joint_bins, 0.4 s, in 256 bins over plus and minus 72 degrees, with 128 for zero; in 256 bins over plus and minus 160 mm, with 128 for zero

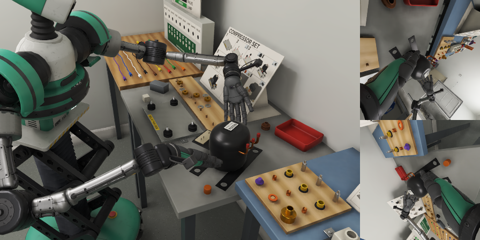R joints 34 40 -27 107 85 -47 123, 564 -56 974, 28 93 25, 39 12 -91, 29, tips 55 104 75, 27 143 97, 4 153 102, -18 145 97, -40 123 85. L joints 65 44 -49 62 129 -73 79, 621 167 976, -5 -97 24, -32 24 91, 29, tips 55 -104 74, 26 -143 96, 4 -153 102, -18 -145 97, -40 -123 85. Torso joints 218. Base. Camera 667 -755 1485, -21 81 -55, 97 25 -1

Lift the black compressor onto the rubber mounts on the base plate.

128 124 130 121 135 129 119 77 128 128 128 128 128 128 128 128 128 128 128 128 128 128 128 131 121 129 113 130 121 122 78 128 128 128 128 128 128 128 128 128 128 128 128 128 128 128 128 128 128 128
